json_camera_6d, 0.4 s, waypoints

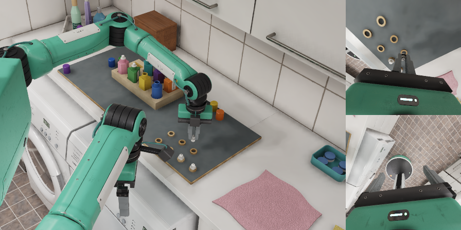R -106 178 1040, -3 78 63, -3 63 -78, 110. L 71 70 1535, -3 77 63, 100 5 -2, 11. Base. Camera 1101, 3 -78 -63
{"right": {"position": [-0.106, 0.178, 1.040], "rotation": [0.999, 0.045, -0.001, -0.029, 0.630, -0.776], "gripper": 0.110}, "left": {"position": [0.071, 0.070, 1.535], "rotation": [0.043, -0.632, 0.774, 0.999, 0.048, -0.016], "gripper": 0.011}, "base": [0.000, 0.000, 0.000]}

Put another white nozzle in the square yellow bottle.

{"right": {"position": [-0.107, 0.177, 1.040], "rotation": [0.999, 0.045, -0.001, -0.029, 0.629, -0.777], "gripper": 0.110}, "left": {"position": [0.004, -0.048, 1.597], "rotation": [0.043, -0.631, 0.774, 0.999, 0.051, -0.014], "gripper": 0.000}, "base": [0.000, 0.000, 0.000]}
